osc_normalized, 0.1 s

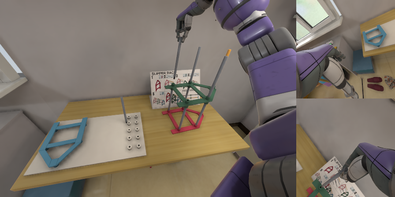R 533 -505 505, 4 0 -100, 100 -1 4, 2, tips 15 34 125, 16 57 126, 7 45 63, -10 43 56. L 295 456 366, 0 0 -100, -100 0 0, 96, tips 15 12 123, 21 -106 124, 4 -106 125, -13 -107 122. Base. Head -34 38. Camera 138 -49 592, 65 -44 -62, -56 -83 0

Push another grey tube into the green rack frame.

[0.002, 0.000, -0.031, 0.000, 0.000, 0.000, 1.00, 0.000, 0.000, 0.000, 0.000, 0.000, 0.000, 0.000, 0.000, 0.000, 0.000, 0.000, 0.000, 0.000, 0.000, 0.000, 0.000, 0.000, 0.000, -1.00, 0.000, 0.000, 0.000, 0.000, 0.000, 0.000, 0.000, 0.000, 0.000, 0.000, 0.000, 0.000, 0.000, 0.000, 0.000, 0.000, 0.000]
